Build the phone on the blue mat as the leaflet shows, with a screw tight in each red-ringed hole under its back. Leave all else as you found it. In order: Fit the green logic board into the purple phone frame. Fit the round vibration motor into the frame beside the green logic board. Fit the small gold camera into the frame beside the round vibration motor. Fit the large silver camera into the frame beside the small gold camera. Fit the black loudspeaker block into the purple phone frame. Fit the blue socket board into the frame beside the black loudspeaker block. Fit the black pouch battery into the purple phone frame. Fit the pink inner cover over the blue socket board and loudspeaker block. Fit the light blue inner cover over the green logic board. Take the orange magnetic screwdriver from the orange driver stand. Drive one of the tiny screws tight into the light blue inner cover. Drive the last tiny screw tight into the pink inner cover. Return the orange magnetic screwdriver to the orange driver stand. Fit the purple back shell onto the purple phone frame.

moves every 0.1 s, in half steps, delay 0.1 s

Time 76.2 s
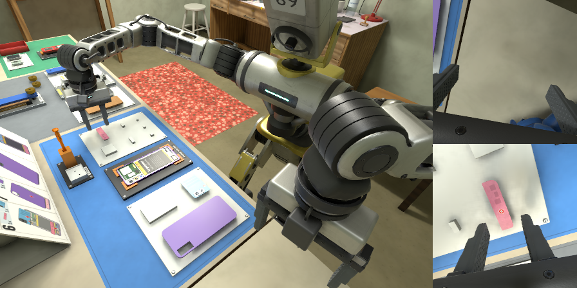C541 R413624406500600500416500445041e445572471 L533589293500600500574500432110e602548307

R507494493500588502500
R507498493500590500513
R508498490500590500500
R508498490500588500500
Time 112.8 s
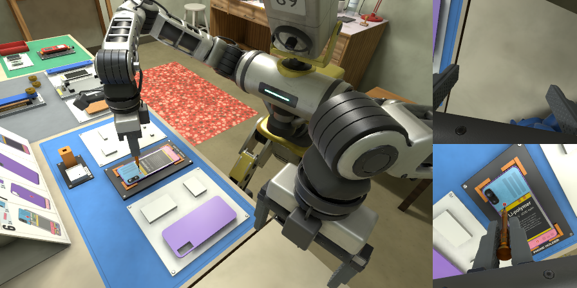C541 R455608362500600500459500591013e450549434 L533589293500600500574500432110e602548307

R500500502500390500500
R498500500500390500500
R498500500500390500500e492516500
R500500500500390500500
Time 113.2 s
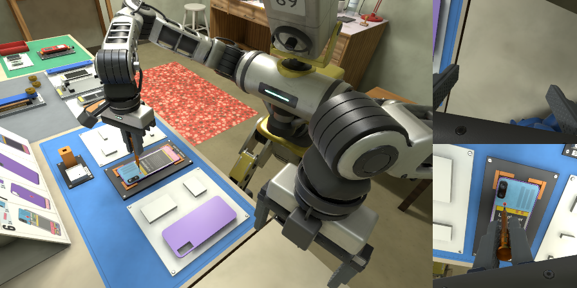C541 R455608362500600500405500530013e447553434 L533589293500600500574500432110e602548307

R500500500500390500500
R498502500502392500500e498506498
R498500498500392500500
R500498498500390500500e498508498
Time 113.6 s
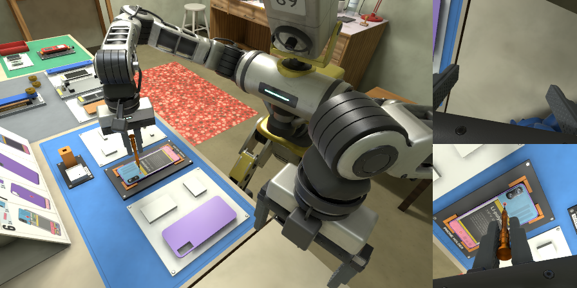C541 R455608362500600500413500450013e446556434 L533589293500600500574500432110e602548307

R500502500500390500500
R500500498500390500500
R500500498500390500500
R500500498500390500500e497508496
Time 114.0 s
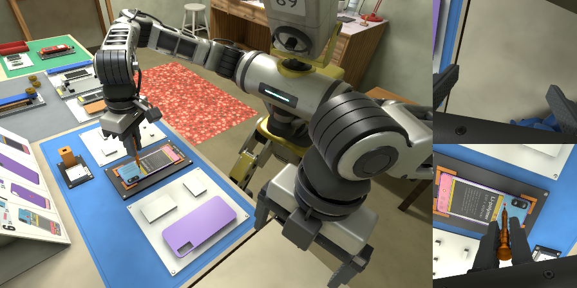C541 R455608362500600500479500402013e445559433 L533589293500600500574500432110e602548307

R500500500500390500500
R502500498500390500500
R502502498502390500500
R502500500500392500500e498508498
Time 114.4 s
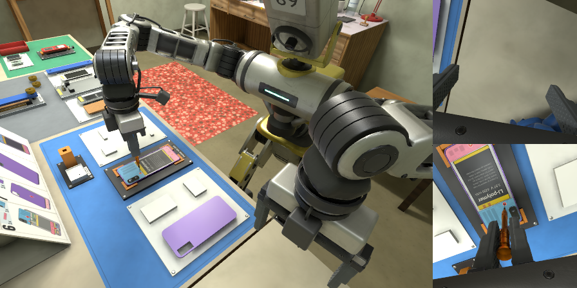C541 R455608362500600500550500414013e444562433 L533589293500600500574500432110e602548307

R500500500500398500500
R500502500500436500500
R500502500500478500500
hold
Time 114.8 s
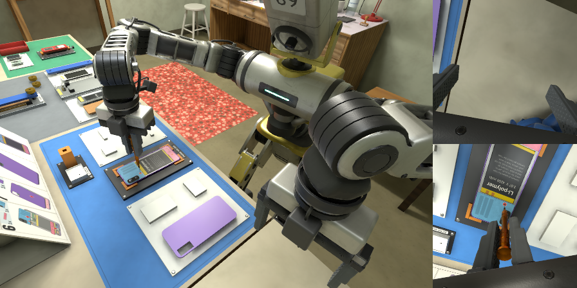C541 R455608362500600500596500473013e444564432 L533589293500600500574500432110e602548307

hold
hold
R500502498
hold
R500504500
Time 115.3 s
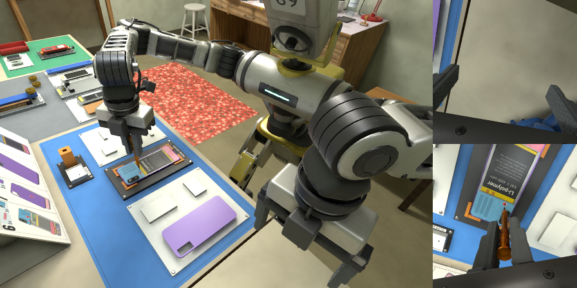C541 R455609361500600500597500476013e444564432 L533589293500600500574500432110e602548307

R500504500
R500506500
hold
hold
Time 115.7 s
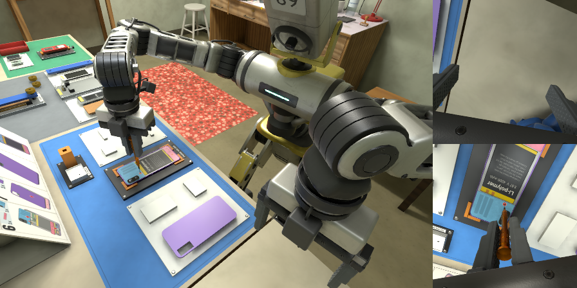C541 R455609361500600500597500476013e444564432 L533589293500600500574500432110e602548307

hold
R500504500500542500500
R498504502500586500500
R498504502500600500500e503488504
R500504502500602500500
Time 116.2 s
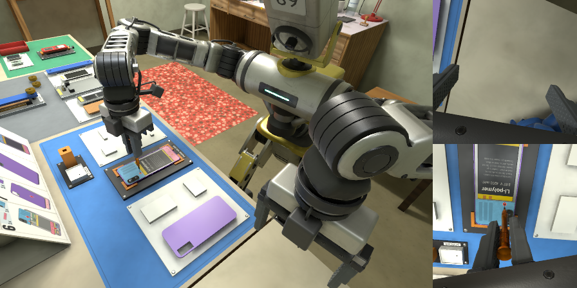C541 R455609362500600500580500440013e444564432 L533589293500600500574500432110e602548307

R500504502500602500500
R500504502500602500500e505486503
R500504502500602498500
R500504502500602498500
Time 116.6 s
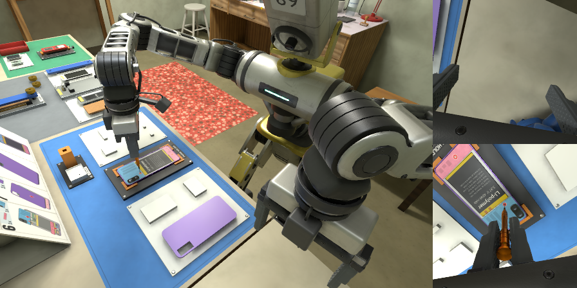C541 R455609362500600500515500401013e445561433 L533589293500600500574500432110e602548307

R500504502500602500500
R500504502500602500500e506482501
R502504502500602500500
R502504500500602500500
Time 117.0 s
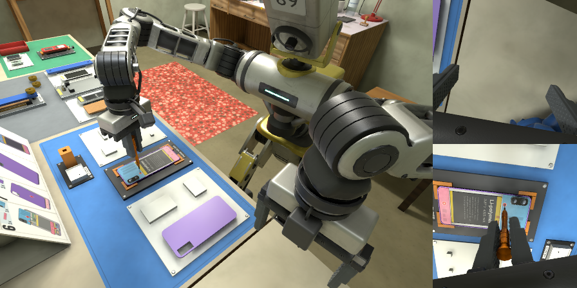C541 R455609362500600500442500419013e445558434 L533589293500600500574500432110e602548307

R502504500500602500500
R500504500500602500500
R500504502500602500500e506484501
R500504502500602498500
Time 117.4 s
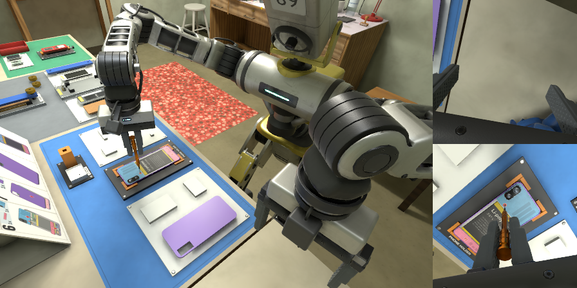C541 R455609362500600500402500482013e446555434 L533589293500600500574500432110e602548307

R500504500500602500500
R502504500502602500500e510482498
R502504500502602500500
R500504500500596500500
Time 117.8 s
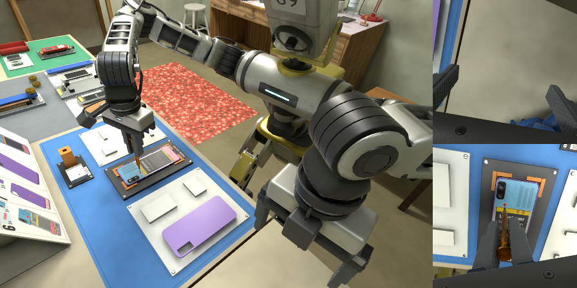C541 R456609362500600500412500548013e448552434 L533589293500600500574500432110e602548307

R500500500500560500500
R500496500500514500500
R500494500500462500500
R498494500500420500500e496508501
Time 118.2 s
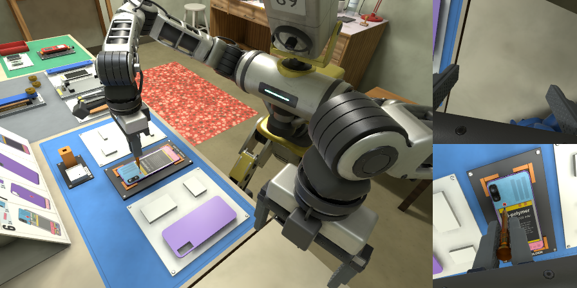C541 R456608362500600500437500578013e449550434 L533589293500600500574500432110e602548307

R498498500500402500500
R500500500500400500500
R500502500500400500500
R498500500500398500500e494512499
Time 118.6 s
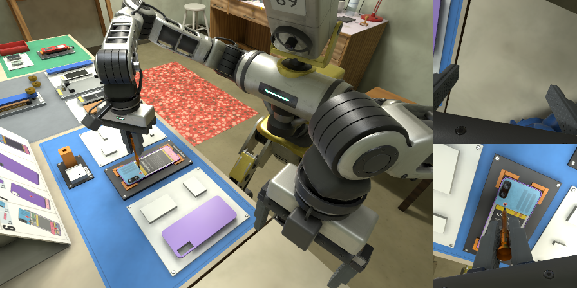C541 R455608362500600500401500516013e448553434 L533589293500600500574500432110e602548307

R498500500500398500500
R498500500500400500500
R498500500500400500500
R500500498500398500500
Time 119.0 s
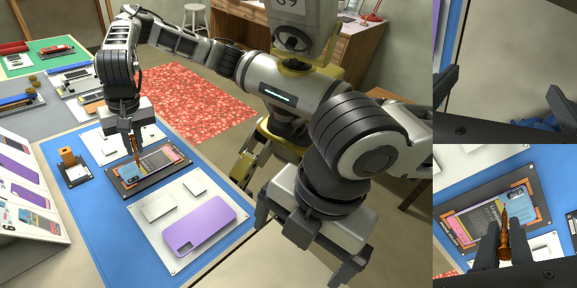C541 R455608362500600500418500442013e446556434 L533589293500600500574500432110e602548307

R500500498500398500500e497508496
R500500498500400500500
R500500500500400500500
R500500500500398500500
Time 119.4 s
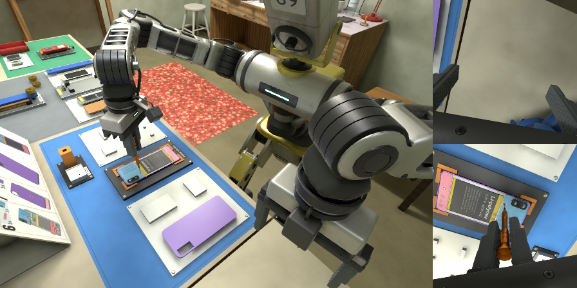C541 R455608362500600500472500404013e445559433 L533589293500600500574500432110e602548307

R500500500502398500500
R500500498500400500500e499506496
R502500498500400500500
R502500500500398500500
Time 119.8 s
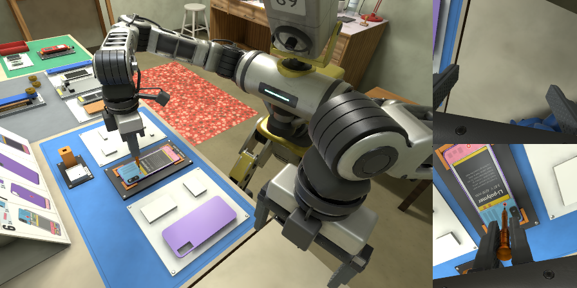C541 R455608362500600500555500417013e444562433 L533589293500600500574500432110e602548307

R502502500500398500500
R500502500500406500500
R500500500500442500500
hold
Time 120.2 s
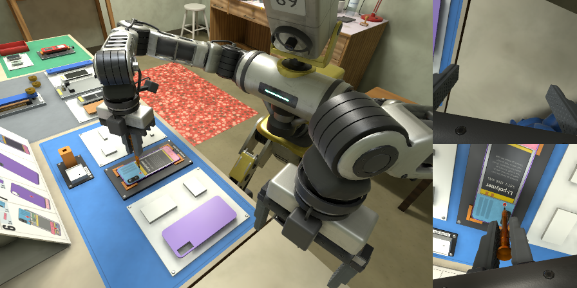C541 R455608362500600500596500473013e443565432 L533589293500600500574500432110e602548307

hold
R500500500500500500500
hold
hold
R500502498
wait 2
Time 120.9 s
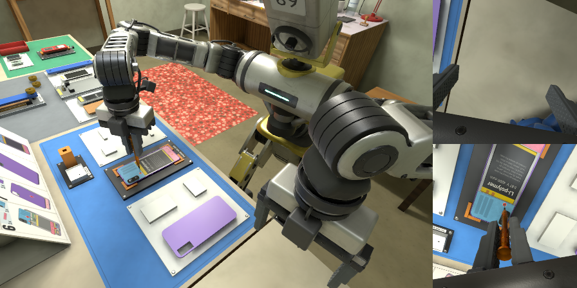C541 R455609362500600500597500476013e443565432 L533589293500600500574500432110e602548307

R500502500
R500504500e501494504
R500506500
hold
hold
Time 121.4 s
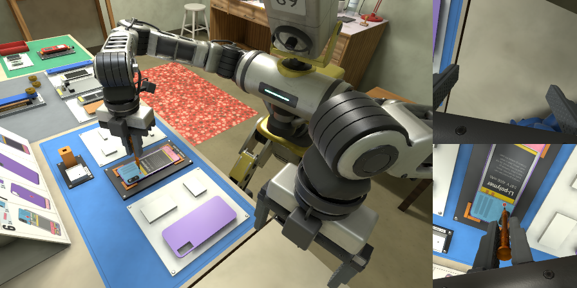C541 R455609361500600500597500476013e444564432 L533589293500600500574500432110e602548307

R498504500500546500500
R498504500500592500500
R498504502500608500500
R498504502500610500500e503486505
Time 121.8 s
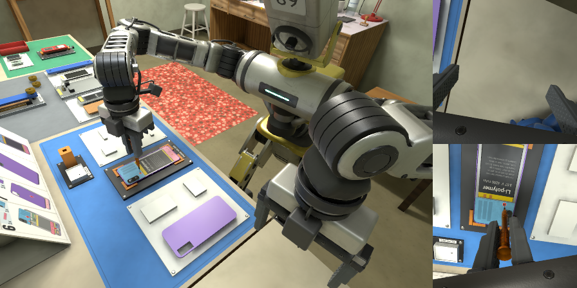C541 R455609361500600500589500454013e444564432 L533589293500600500574500432110e602548307

R500504502500612500500
R500504502502612500500
R500504502502610500500
R500504502500610500500e505486503
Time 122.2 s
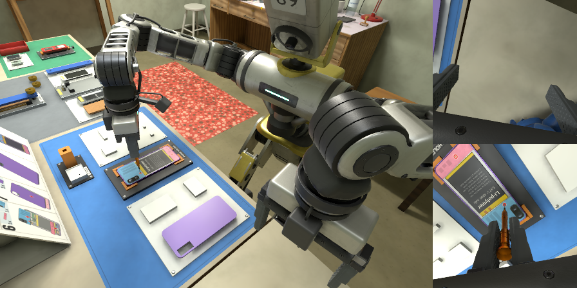C541 R455609362500600500515500401013e444561433 L533589293500600500574500432110e602548307

R500504502500610500500
R500504502500610500500
R500504502500610500500e507482503
R502504502500612500500
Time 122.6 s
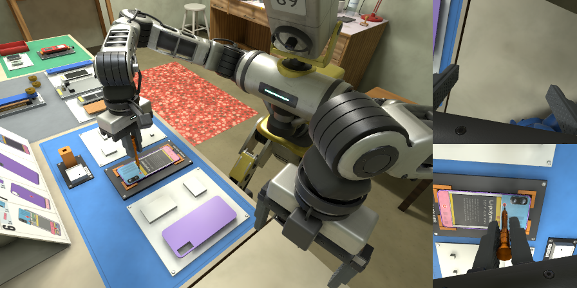C541 R455609362500600500437500422013e445558434 L533589293500600500574500432110e602548307

R502504500500612500500
R502504500500610500500
R502504500500610500500e508482500
R500504500500610500500
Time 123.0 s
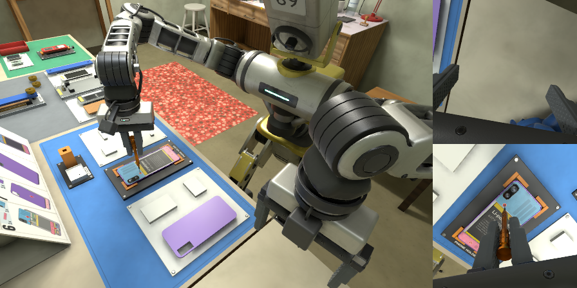C541 R455609362500600500401500485013e447555434 L533589293500600500574500432110e602548307

R500504500500610498500
R502504500500610498500
R502504500502610500500e512478498
R502504500502610500500
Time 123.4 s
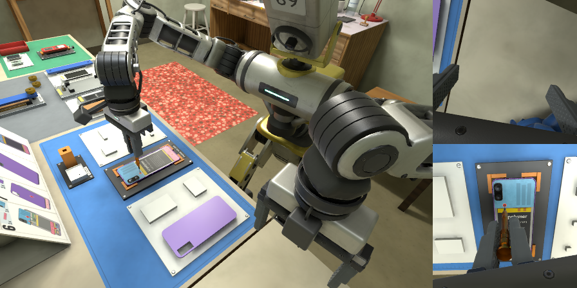C541 R455609362500600499429500570013e448551434 L533589293500600500574500432110e602548307

R500504498500612500500
R500504498500610500500
R500504498500610500500e516476497
R500504500500610500500
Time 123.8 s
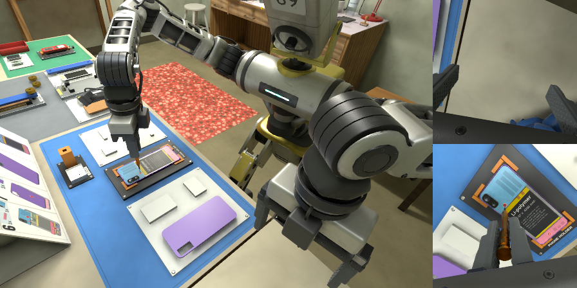C541 R456609362500600500505500600013e451547434 L533589293500600500574500432110e602548307

R500504500500610500500
R500504498500602500500
R500500500500564500500
R500496500500516500500
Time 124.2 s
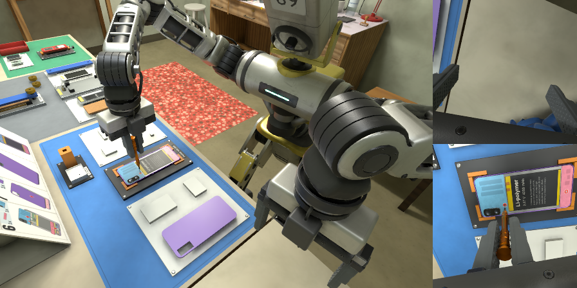C541 R456609362500600500570500571013e455542433 L533589293500600500574500432110e602548307

R500494500500458500500
R500494500500412500500
R500498502500394500500e486518503
R500500502500390500500
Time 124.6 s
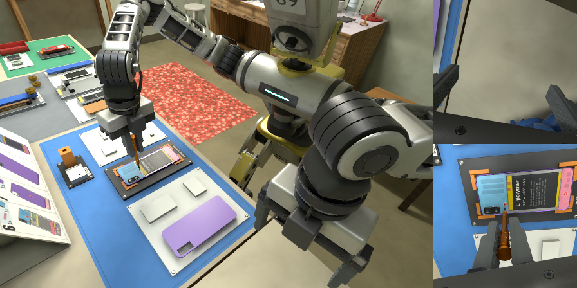C541 R456608362500600500558500581013e453543433 L533589293500600500574500432110e602548307

R500502502500390500500
R500500500500392500500
R500500500500392500500
R500500500500390500500e492516500
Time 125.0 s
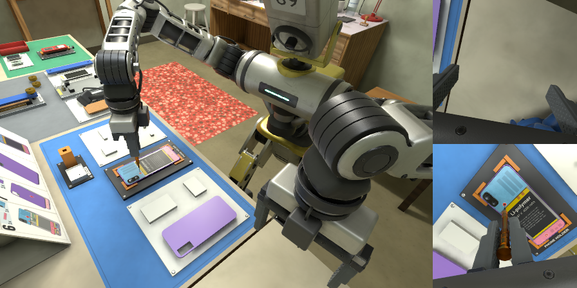C541 R456608362500600500479500598013e450548434 L533589293500600500574500432110e602548307

R498500502500390500500
R498500502500390500500
R498500500500390500500
R500500500500390500500e494514499
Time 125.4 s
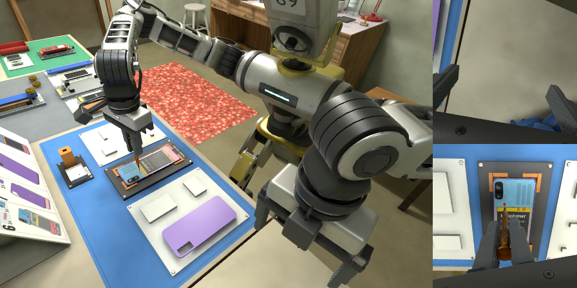C541 R455608362500600500419500558013e448552434 L533589293500600500574500432110e602548307

R500500500500390500500
R498500500500390500500
R498502500500392500500
R500500498500392500500e496510499
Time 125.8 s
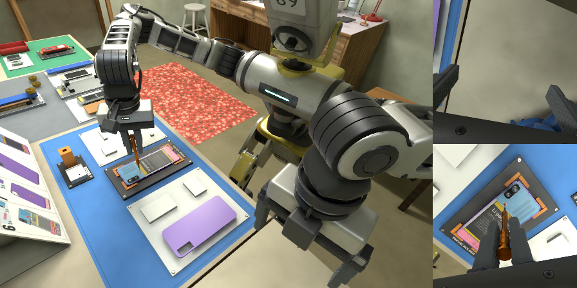C541 R455608362500600500405500468013e446556434 L533589293500600500574500432110e602548307

R500500498500390500500
R500500498500390500500
R498500500500390500500
R500500500500390500500e498508498
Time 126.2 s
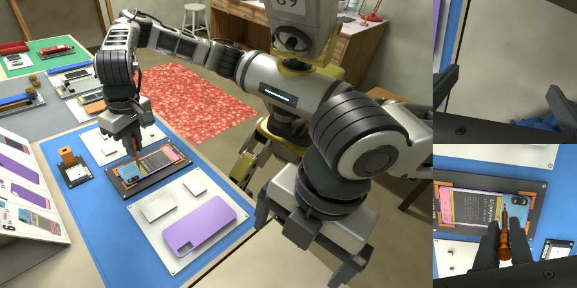C541 R455608362500600500459500409013e445559433 L533589293500600500574500432110e602548307

R502500498500390500500
R502500498500390500500
R500500498500392500500
R500500500500392500500
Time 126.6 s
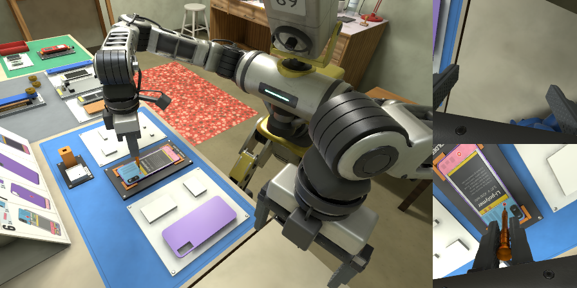C541 R455608362500600500541500409013e444562433 L533589293500600500574500432110e602548307

R500502500500390500500e498508498
R500502500500398500500
R502500500500436500500
hold
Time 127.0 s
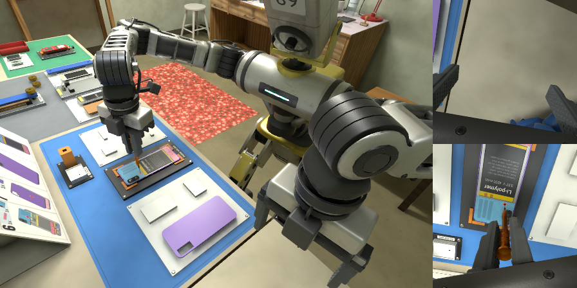C541 R455608362500600500594500467013e443565432 L533589293500600500574500432110e602548307

hold
R500500500
R500500500500500500500
R500502500
hold
R498502500
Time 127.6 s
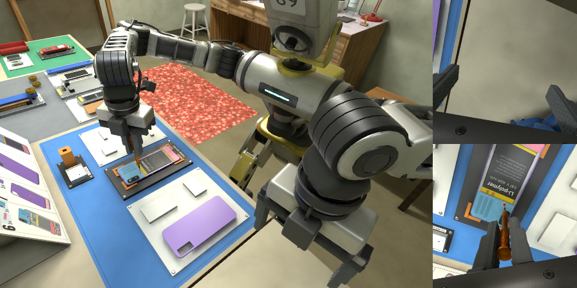C541 R455608362500600500597500476013e443565432 L533589293500600500574500432110e602548307

R498502500
R500504500
R500506500
hold
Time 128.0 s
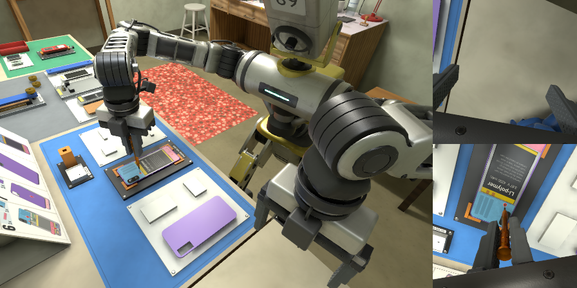C541 R455609362500600500597500476013e443565432 L533589293500600500574500432110e602548307

hold
R500504500500546500500
R500504500500592500500
R500504500502608500500e504486501
